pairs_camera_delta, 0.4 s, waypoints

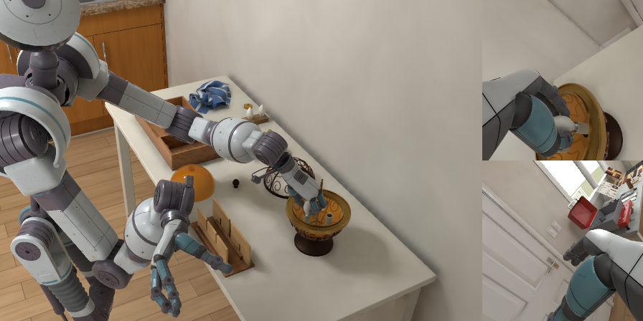R -85 259 1163, 68 61 -39, -70 41 -58, 119, tips 21 -14 152, 30 130 154, 6 130 155. L 215 147 1821, 19 57 80, -82 -35 45, 23, tips 22 -37 152, 33 -81 154, 9 -80 154. Base. Camera 1379, 2 -80 -59

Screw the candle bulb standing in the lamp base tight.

R: position x=+1 y=+1 z=+0 rotation rx=+0.0 ry=+0.0 rz=+0.1 | L: position x=+0 y=+0 z=+3 rotation rx=-1.2 ry=+33.2 rz=+24.2 grip=-15 thumb thumb_x=+2 thumb_y=-15 thumb_z=-3 index index_x=-1 index_y=+6 index_z=-1 middle middle_x=+0 middle_y=+7 middle_z=-2 | base forward=+0 left=+0 turn_left=+0.0
